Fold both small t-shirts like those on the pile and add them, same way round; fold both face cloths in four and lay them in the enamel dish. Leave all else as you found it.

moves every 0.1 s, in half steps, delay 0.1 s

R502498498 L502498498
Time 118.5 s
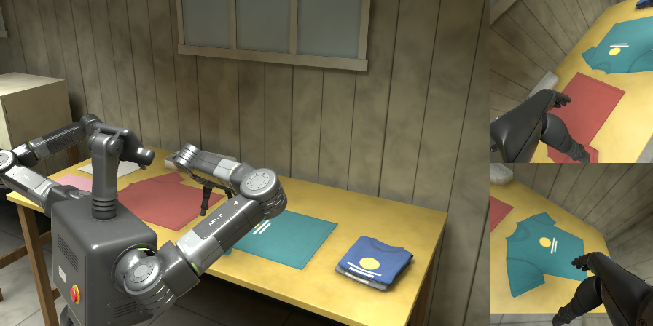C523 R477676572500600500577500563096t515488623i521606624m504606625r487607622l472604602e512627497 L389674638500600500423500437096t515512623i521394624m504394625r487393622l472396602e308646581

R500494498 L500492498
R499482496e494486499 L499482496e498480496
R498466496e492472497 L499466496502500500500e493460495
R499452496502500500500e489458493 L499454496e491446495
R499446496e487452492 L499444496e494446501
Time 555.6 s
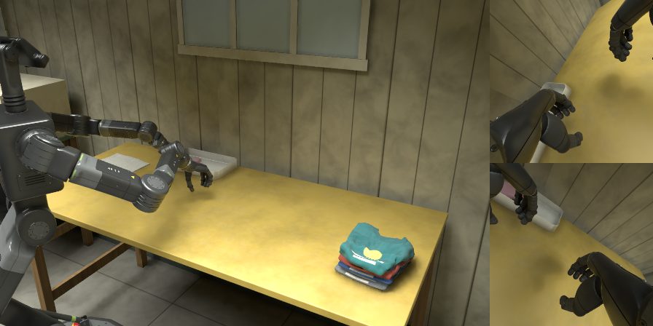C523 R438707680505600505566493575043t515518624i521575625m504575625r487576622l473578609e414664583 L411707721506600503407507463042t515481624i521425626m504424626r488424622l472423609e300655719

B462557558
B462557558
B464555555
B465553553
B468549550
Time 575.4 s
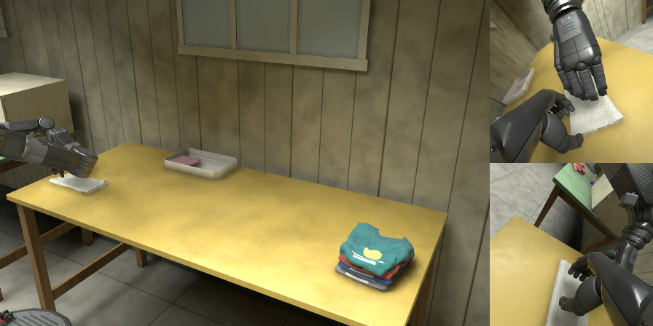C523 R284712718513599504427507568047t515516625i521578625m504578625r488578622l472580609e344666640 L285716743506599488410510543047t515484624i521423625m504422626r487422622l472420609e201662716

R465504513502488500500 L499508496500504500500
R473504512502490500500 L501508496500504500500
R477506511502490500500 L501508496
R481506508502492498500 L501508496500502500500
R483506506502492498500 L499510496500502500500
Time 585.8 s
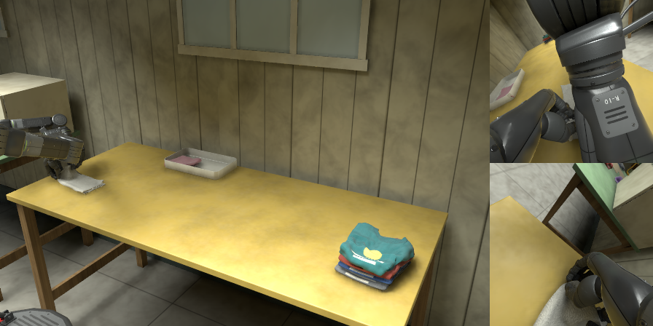C523 R278723731528596501421522557000t517548618i521558622m504565624r488565622l472567609e328659655 L293713738495597477412507547000t516462624i522447626m502451625r487453622l472451609e217658716

Rt499496502i500500501m500499500r500496500l501496500
Rt499494503i500501501m500499501r500496500l501497500
Rt499493503i500502501m500500501l500497500
Rt499493503r500498500
Rr500498500l500498500
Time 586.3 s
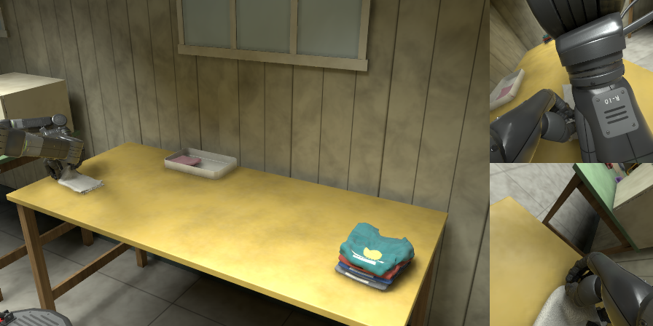C523 R278723731528596501421522557007t516540622i521560624m504564625r488560622l472562609e328659655 L293713738495597477412507547000t516462624i522447626m502451625r487453622l472451609e217658716

Rt500496501
Rt500497501i500501501
Rt500497501
hold
Rl500499500
Rr500499500
R502494498
R502492498502500500500t500499500i500501500
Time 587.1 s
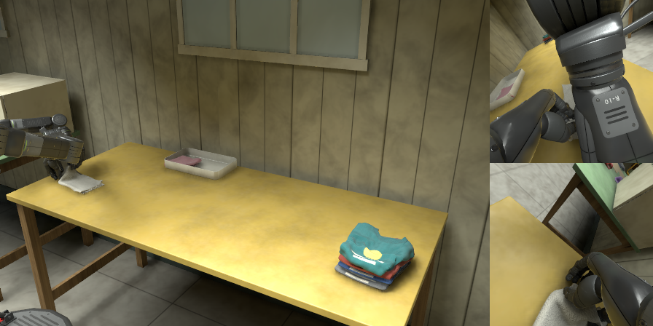C523 R278722731528596501421522557013t515535624i521561625m504564625r488558622l472560609e328659655 L293713738495597477412507547000t516462624i522447626m502451625r487453622l472451609e217658716

R502490498
R504490499502500502500
R504490499
R504490499
hold
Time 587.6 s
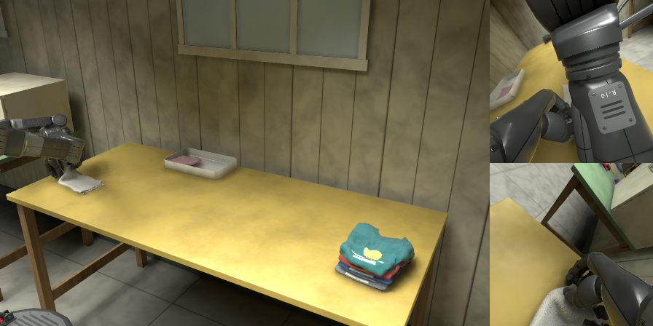C523 R278721731527596502421521557014t515534624i521562625m504564625r488558622l472560609e330658655 L293713738495597477412507547000t516462624i522447626m502451625r487453622l472451609e217658716

hold
hold
R500494498502498500500
R500490498504496499500
R500486498504494499500
R502484498504492499500m500500501
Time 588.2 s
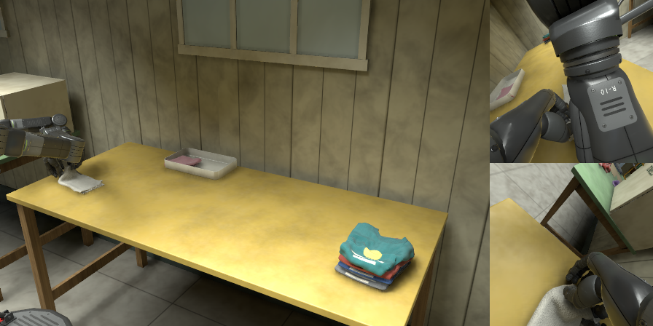C523 R278719731527596505419520555014t515534624i521562625m504564625r488558622l472560609e330658655 L293713738495597477412507547000t516462624i522447626m502451625r487453622l472451609e217658716

R502486500504488501500t500497501i500502500m500502501r500503500l500503500
R502490500506486501500t500496500m500501500r500505500l500505500
R504494498504484501500t500489500i500508500m500506500r500509499l499512500
R504494498504482501500t500496500i500502500m499500500r500506500l500505500
R506496497502484500500t500493500i500506500m500505500r500509500l500508500
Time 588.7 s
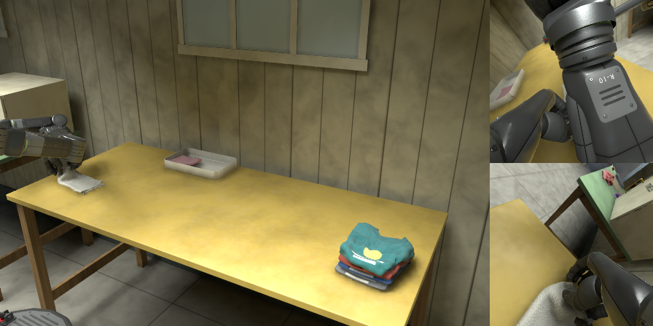C523 R279717732525596512413518545027t515526624i521568625m504568625r488566621l472569609e332657654 L293713738495597477412507547000t516462624i522447626m502451625r487453622l472451609e217658716

R506498497502486500500t500492500i500507500m500507500r500510500l501508500
hold
hold
Ri500502500
hold
hold
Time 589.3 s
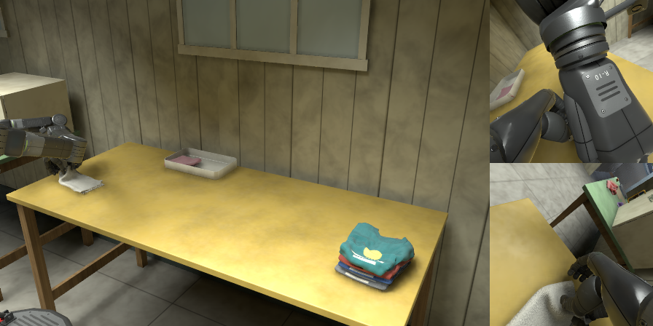C523 R279717732525596514410517540042t515519624i521575625m504575625r488576621l473577609e333657654 L293713738495597477412507547000t516462624i522447626m502451625r487453622l472451609e217658716

R500500498
R500504498
R502510500
R502512500
R502510500
R500506500t500503500i500497500m500497500r500498500l500498500
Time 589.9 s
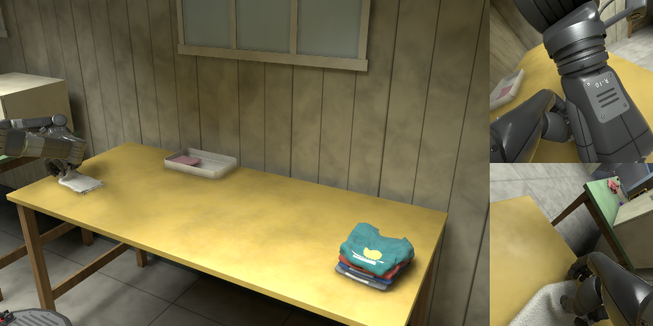C523 R279720732525596514410518540042t515519624i521575625m504575625r488576621l473577609e332659654 L293713738495597477412507547000t516462624i522447626m502451625r487453622l472451609e217658716

Rt501504500i500498500m500499500r500494500l500495500
R502500498500500502500t501513498i500494499m500497499l500495500
R503498496t500503500i500496500m500496500r500497500l500498500
Rt501510498i500494499m500496499r500496500l500496500
Rt502523493i499486497m500492498r500496500l500496500
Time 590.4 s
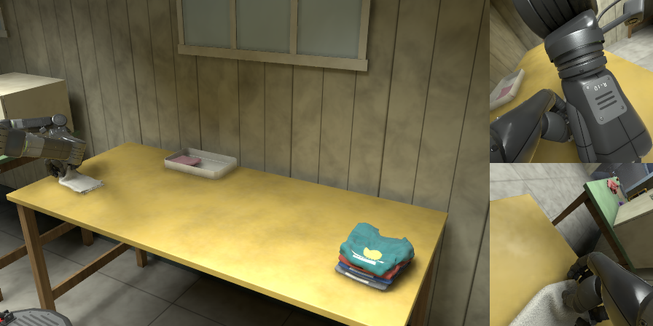C523 R280720732524596514410517540028t515527623i521569625m504570625r488570621l473572609e332659653 L293713738495597477412507547000t516462624i522447626m502451625r487453622l472451609e217658716

R504498498500500502500t504538483i499479493m500488496r500495500l500495500
Ri499482494m500489497r500496500l500496500
R503496496502500502500t503521489i500485495m500491498r500495500l500495500
R503496496t503521489i500483494m500493499r500495500l500495500
Rt503522488i500482493m501493498r500496500l500495500
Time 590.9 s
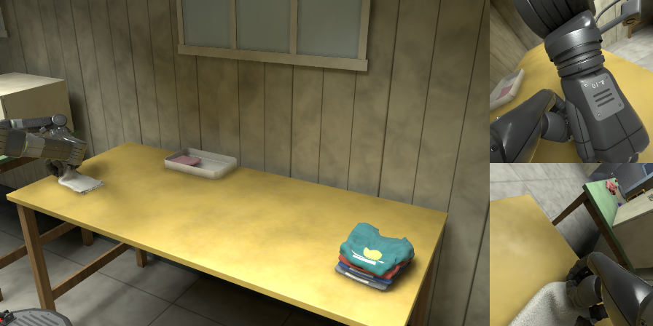C523 R280720732523596515410515540000t516546619i521561624m504560623r488562621l472564609e333659653 L293713738495597477412507547000t516462624i522447626m502451625r487453622l472451609e217658716

R502496498500500502500t503523488i499480493m501492498r500496500l500496500
R501496496t504523487m501491497r500496500l500496500
R503498496500500502500i497480492
Rt503520488i498485494m500488496r500496500l500497500
hold
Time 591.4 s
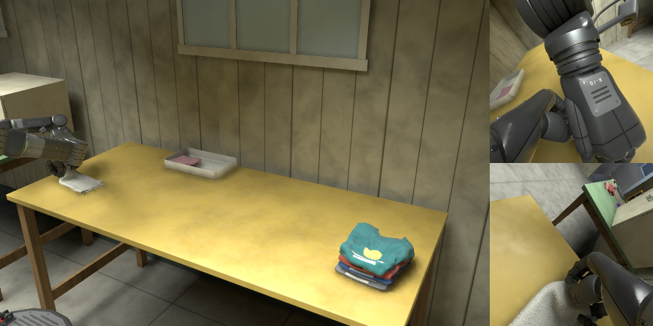C523 R281720732522596515409514540000t516552617i522555623m504560624r488556622l472558609e333660652 L293713738495597477412507547000t516462624i522447626m502451625r487453622l472451609e217658716

Ri498483493l500498500
Rt504521487m501487495r500498500l500497500
Ri496483492r500498500
Ri500480491m502487495
Rt505522487
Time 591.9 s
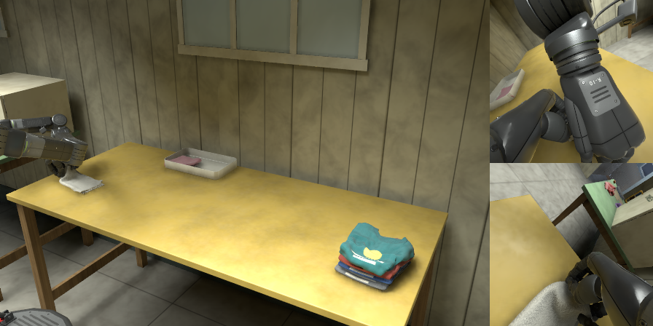C523 R281720732522596515409514540000t515552618i522554624m503559625r488553622l472555610e333660652 L293713738495597477412507547000t516462624i522447626m502451625r487453622l472451609e217658716

Rm502486494r500499500l500499500
Rt505523486
Rr500499500l500499500
Rm501485494r500499500
Ri497481490l501499500
R501496496t505523485
R501494494500502502500i497480490r500499500
R501492492
R501490490500504502500
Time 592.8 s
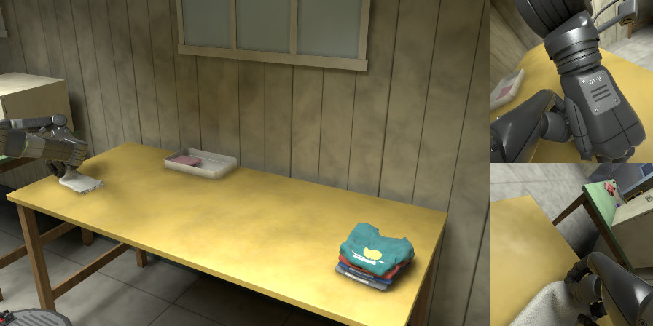C523 R281720731521597515410514541000t515552618i522554624m503559626r488551622l473553610e334660652 L293713738495597477412507547000t516462624i522447626m502451625r487453622l472451609e217658716

R500490488500504502500m502485493
R498488488501506504500t505524485
R498490488
R500490488500504502500
R500490488500504502500l500499500
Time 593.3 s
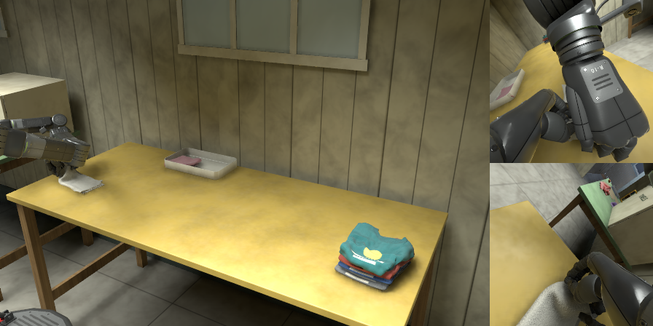C523 R281718729520597514411512544000t515552619i522554625m504559626r488550622l473553610e337660650 L293713738495597477412507547000t516462624i522447626m502451625r487453622l472451609e217658716

R501490490500504502500
R499494492m501484493
R501496494500502500500
hold
Rr500499500
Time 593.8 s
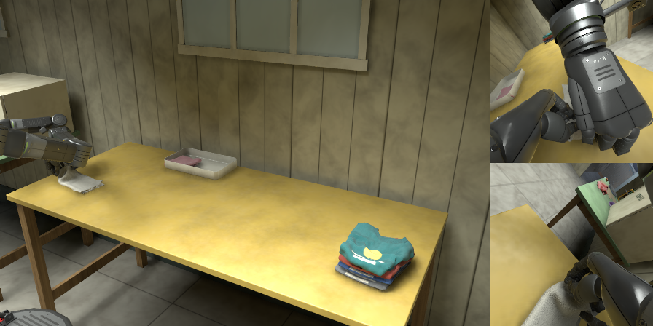C523 R281716728519597514412511546000t515553619i522554624m502559626r488550622l473552609e338660649 L293713738495597477412507547000t516462624i522447626m502451625r487453622l472451609e217658716

R500498498
hold
R499496496500500502500
R499494492500502502500
R501494490501504504500
R500494488501504504500e511496495
R500492486499506504500
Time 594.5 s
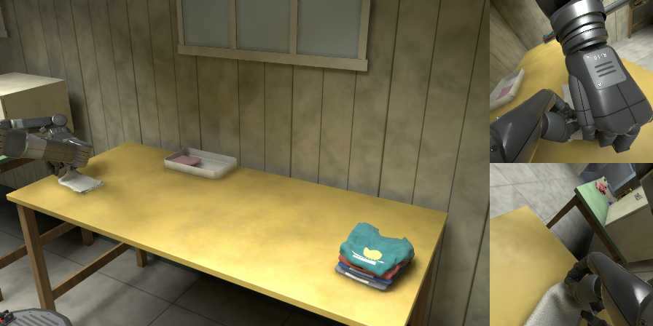C523 R280716726517598514413509548000t515553619i522554624m502559626r488550622l473552609e340660648 L293713738495597477412507547000t516462624i522447626m502451625r487453622l472451609e217658716

R498490486499506504500
R498492486501506504500
R498492488501504504500t506524484
R501492490501504504500
R501494490
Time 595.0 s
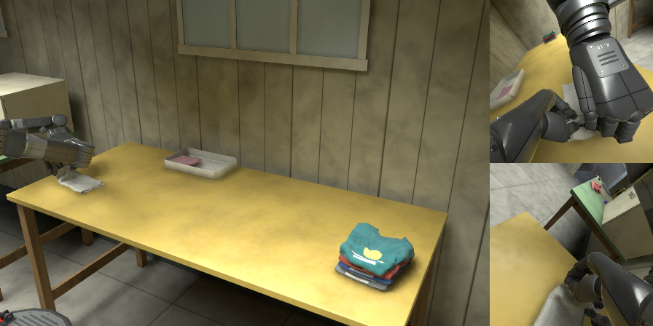C523 R280715724515598513415506551000t514553619i522554624m502559626r488550622l473552609e342660646 L293713738495597477412507547000t516462624i522447626m502451625r487453622l472451609e217658716

hold
hold
hold
R499488496501502504500 L502490498500500502500
R501480496503502506500 L503484496502500504500
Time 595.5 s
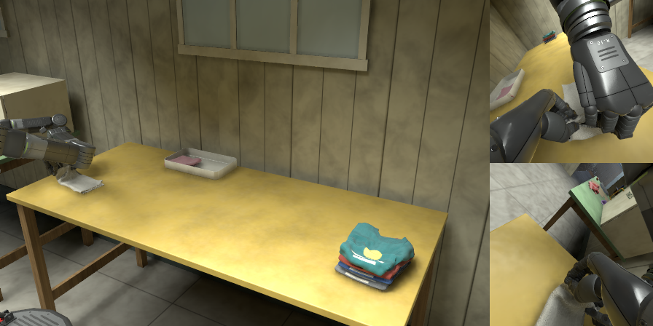C523 R280714723513598512415505553000t514553619i522554624m502559626r488550622l473552610e343661645 L293713738495597477412506547000t516462624i522447626m502451625r487453622l472451609e217658716

R507476493503502506500 L505480493505502505500
R511476491503502506500 L505480493505502505500
R513476488505502505500 L509480493502502504500
R512478486505502505500 L511482491502502504500
R516482484503502506500 L511486489505502505500
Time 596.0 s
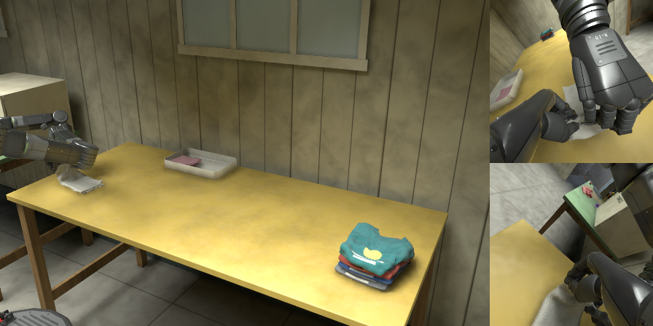C523 R282708721509598516416499554000t514553619i522554624m502559626r488550622l473552610e348660642 L295709737491598480412502548000t516462624i522447626m502451625r487453622l472451609e218656717

R518482484503502506500 L511486489505502505500
R520484481503502506500 L514486486505500505500
R522484479503502506500 L516488486504500503500e513486504
R523488479503502506500 L516490486504502503500
R525490479505502505500 L516492486504502503500
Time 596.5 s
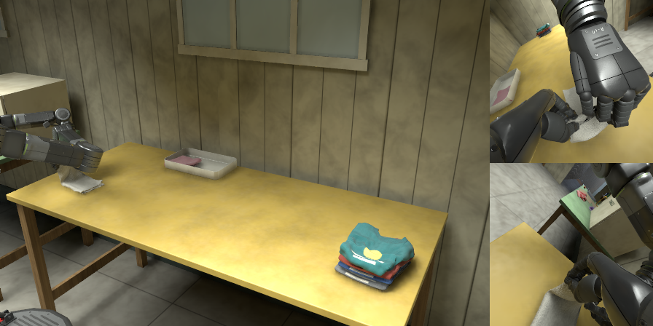C523 R287704717504598518417493556000t514553619i522554624m502559626r488551622l473552610e354660635 L298706735486598484413496549000t516461624i522447626m502451625r487453622l472451609e220653718

R525492477 L518494484505502505500
R527494474502502504500i497480490 L520496483
R527496474503502506500 L520498483504502503500
R527498474505502505500 L518500486505502505500
R527500474505502505500 L518502486505502505500
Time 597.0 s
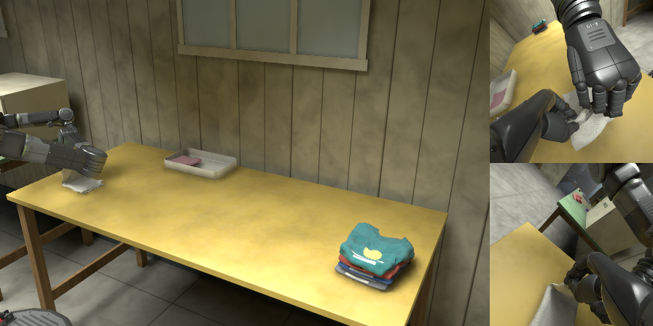C523 R294704711500598521418488557000t514553619i523552624m502559627r487553623l473552610e360661626 L304706731482598488414491550000t516461624i522447626m502451625r487453622l472451609e224652717

R529504474503502506500 L518504486505502505500
R527506472503502506500i496482491r501491496 L518506484504502503500
R527506472505502505500 L518506486504502503500
R525510475505502505500 L517510488504502503500
R525512475503502506500r502490495l500499500 L515510490505502505500
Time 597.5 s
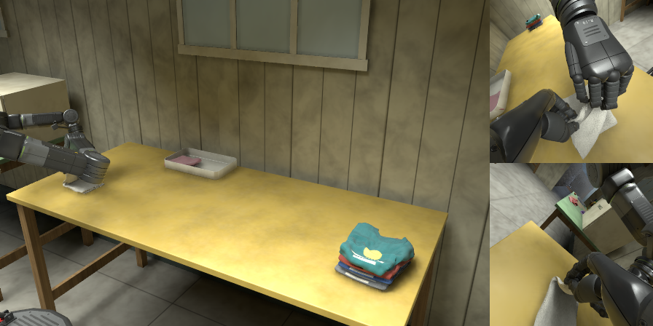C523 R301705706495597525420481557000t514553619i523552624m502559627r486554624l473552610e365662616 L309708727478597491415486552000t516461624i522447627m502451625r487453622l472451609e230652715

R523514475503502506500 L513512490505500505500
R521514477502502504500 L511514493504500503500
R520518479502502504500 L509516495504502503500
R518520480503504506500 L507516495504502503500
R518520480505504505500 L508516497506502503500
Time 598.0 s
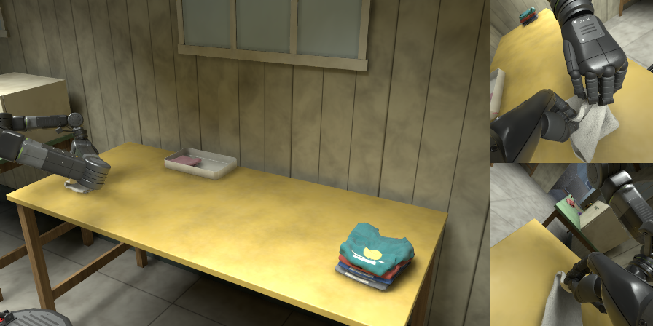C523 R307710702491596528422476557000t514553619i523552624m502559627r486555624l473551610e367664608 L313711723475597495417481552000t517460624i523446627m502451625r487453622l472451609e236652712

R516522482504504503500 L506518497507502505500
R512522484504504503500 L502520500507502505500
R508524487503504506500e503504479 L500520502504502503500
R507524489503502506500 L499520504504502503500
R505522491502502504500 L497518506504502503500
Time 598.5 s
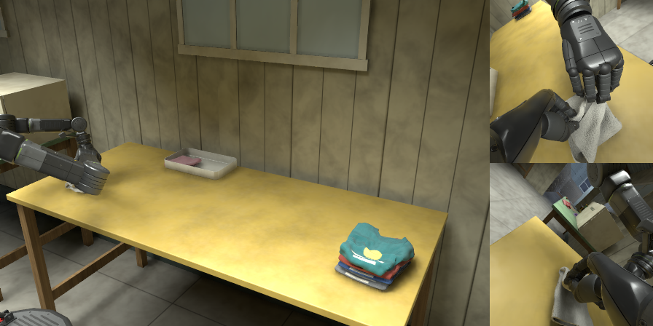C523 R310715699487594532424470558000t514553619i523552624m502559627r486556624l473551610e367665603 L315716722471596499418476552000t517459624i523445627m502451625r487453622l472451609e240653710

R501514492 L495510507504502503500
hold
R499502494500502500500t506524484
hold
hold
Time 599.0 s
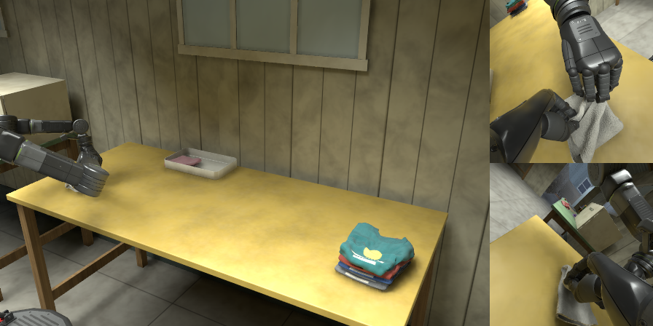C523 R310717699486593533425469558000t514553619i523552624m502559627r486556624l473551610e367666602 L315717722470595500419474553000t517459624i523444627m502451625r487453622l472451609e241653709

L495500507
R501502492 L499500504
L500500502
R503500492 L502498500
R503500492 L504498498
R503502492 L506498497
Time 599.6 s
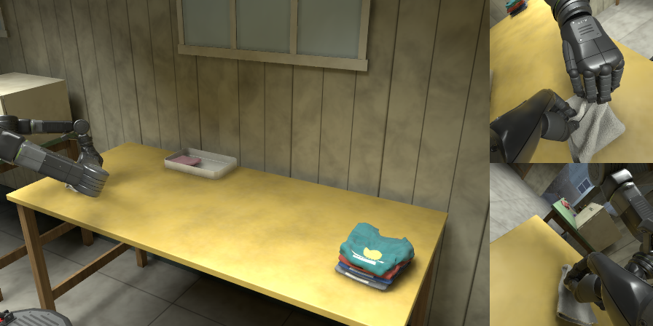C523 R311717698486593533425469558000t514553619i523552624m502559627r486555624l473551610e367666601 L317717721470595501419474553000t517459624i523445627m502451625r487453622l472451609e243653708

R503502492 L506498497
R503500494r502490496 L506498497
R503500494 L506498497
L502498500
L498498502
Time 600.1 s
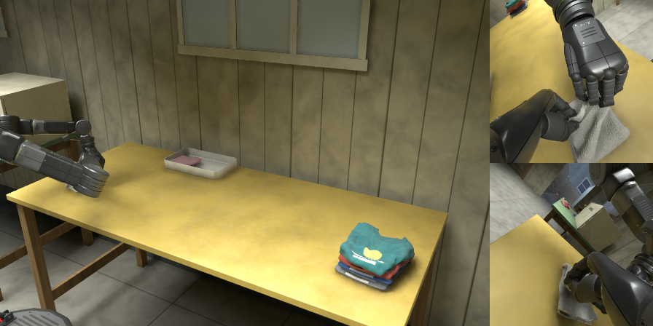C523 R312717698486594533425469558000t514553619i523552624m502559627r486553623l473551609e367666600 L319717719470595501419474553000t517459624i523445627m502451625r487453622l472451609e245653706

hold
Rr502491496 L496498502
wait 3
R501500494t506521487i497484492m503485493r502493496l500501500 L500498502498500496500t503465480i496529486m503509494r500499500
R505500493498500498500t503507496i498492496m502490495r501498498l499504500 L504500499497500492500t501478490i497518492m503504497r500496500l500497500
R505500491t501488504i499504500m501499498r501507499l499509500 L506500497495500493500t498500499i499501498m501493500r500490500l500491500
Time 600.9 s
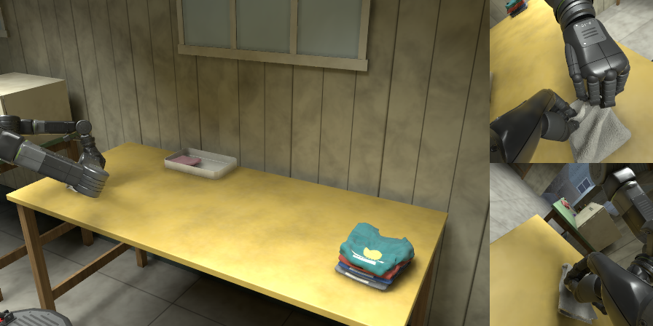C523 R312717697487594533425469558000t514553619i522552624m503559627r487553623l473551609e368665599 L320717718471596500419476553000t517459624i522444627m503451625r487453622l472451609e246653706

R505498491t501484506i499504501r501504499l498508500 L506500497495500493500t498502501m501495500r500493500l500494500
R505498491500500498500t501475506i500508501m501504498r501509499l501512500 L507498495495500491500t497509501i499497497m500490500r501492500l500493500
R505498493499500496500t501479505i499504500m501500498r500504499l501505500 L507500495495500491500t497506501i499499498m501494500r500496500l500496500
R505498495498500496500t500488501i499510500m501505499r500507499l501507500 L507498495493500491500t498510500i499492499m500492500r500492500l499491500
R505496495t499500500i499506500m501501499r500501500l500501500 L507498493493500491500t500503500i500497501m500498501r500496500l500495500
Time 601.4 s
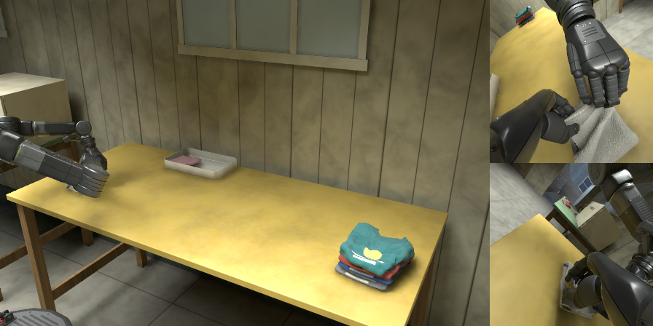C523 R314718695488594531424471558017t515529625i521559625m504563625r488563622l473564609e368664598 L323718718478597496417484554010t515466624i521441624m504440625r487442622l472441609e246655705

R505496493t500497499i499512500m501507499r500506500l500506500 L509498493495500489500t500507500i500493501m500494500r500492500l500492500e498500500
R505496493500502498500i499512500m501506499r500505500l500506500 L509498493495500489500t501506500i500493501m500493500r500492500l501492500e498498502
R505496493498502496500t500496500i499511501 L509496493493500489500e498498500
R505496493i499508501 L509498493490500487500e500502498
R505496493498502498500 L509498493492500487500
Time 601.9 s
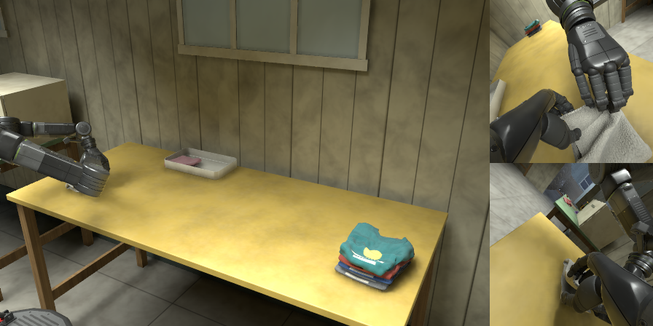C523 R316717694490595530424473559034t515525624i521572625m504575625r488570621l473572609e369663597 L326718716487599489416495554029t515475624i521431626m504431625r487431622l473429609e245655705

R505496493i499504501m501496500 L509498493492500487500t500501500
R505494493500502498500i500503501m501494500 L509498491492500487500
R505492493500502498500i500502501m501493500 L509498493493500489500
R505492493498504498500i500501500m501492499 L507498493495500491500
R505492493m501492499 L507496495495500493500e506494499
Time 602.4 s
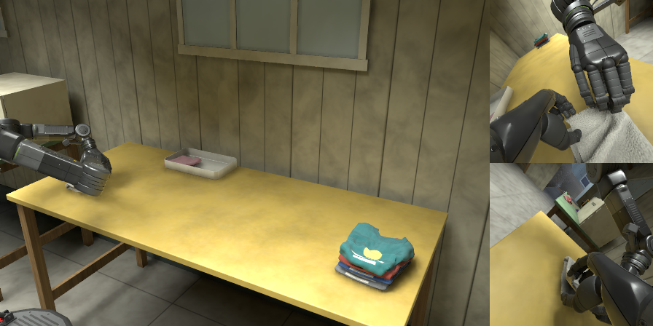C523 R318716692492595529425475561034t515524625i521572626m504573626r488570621l473572609e370662595 L330718714498598483416507554030t515476624i521431626m504431625r487430622l473429609e245657704

R505490491500504498500i499501500m501493498 L505492495497500494500e504490501
R503486490500504498500m501494498 L506486497498500496500e504490501
R503480490500506500500 L505480495498500496500e501492504
R503478490500506500500i500499500m500499500 L503478496498500496500e499494504
R502474488500508500500i501497500m499503501 L504472498
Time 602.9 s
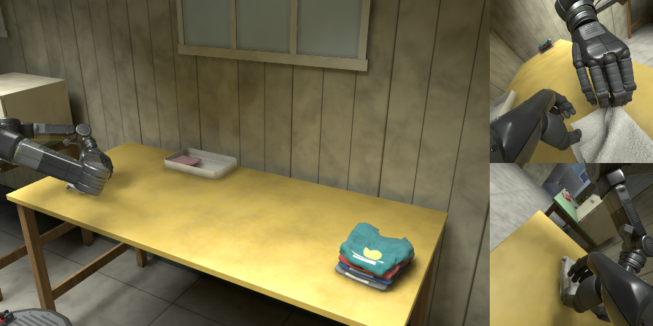C523 R320713690494596529427476564030t515524625i520572626m505565624r488570621l473572609e372659592 L332715713502598480417512554030t515476624i521431626m504431625r487430622l473429609e245655705

R500474488500508500500m499504501 L501472496
R501482492 L500480498
L498490498
hold
R496498501
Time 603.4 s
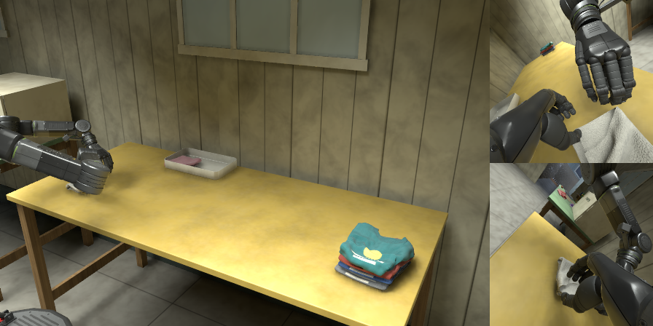C523 R321709688495596529430476567030t515524625i521569626m504569625r488570621l473572609e372658590 L333711712502598480417513554030t515476624i521431626m504431625r487430622l473429609e245654706

hold
hold
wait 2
R496498501 L496498501
hold
hold
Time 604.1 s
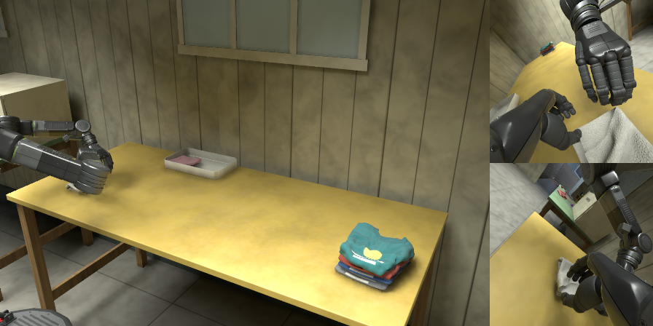C523 R321709688495596529430476567030t515524625i521569626m504569625r488570621l473572609e372658590 L333711712502598480417513554030t515476624i521431626m504431625r487430622l473429609e245654706

L496498501
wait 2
L490498501
L482498504502498498500
L477500507
L476502505502498498500
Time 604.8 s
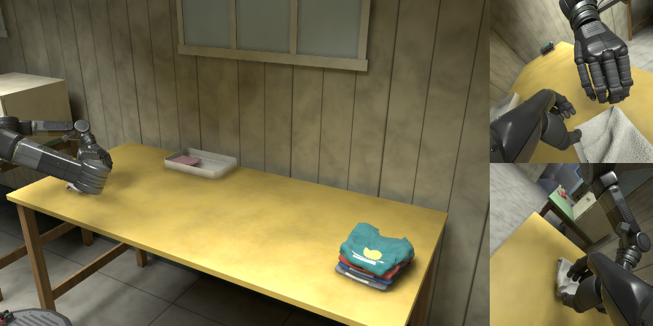C523 R321709688495596529430476567030t515524625i521569626m504569625r488570621l473572609e372658590 L331711713503598480417513554030t515476624i521431626m504431625r487430622l473429609e241655708

L476504505502498498500
L478508505504498498500
L480510503504496498500
L482514502502496498500
L486516502500496498500
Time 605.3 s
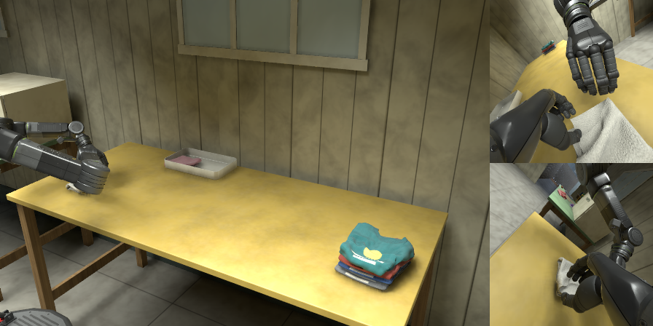C523 R321709688495596529430476567030t515524625i521569626m504569625r488570621l473572609e372658590 L326714715505598483415514552030t515476624i521431626m504431625r487430622l473429609e233658711

L490518499500496498500
L492516499501496496500
L494514501
L498508498
L504502498
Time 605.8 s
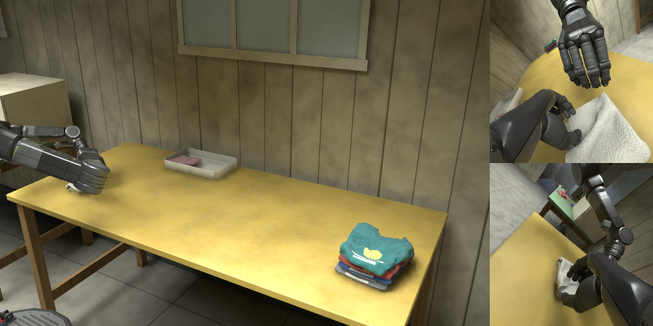C523 R321709688495596529430476567030t515524625i521569626m504569625r488570621l473572609e372658590 L324718715508598483414515550030t515476624i521431626m504431625r487430622l473429609e231661710

L508498497
L508498497
L508498497
L509498495
L509496495
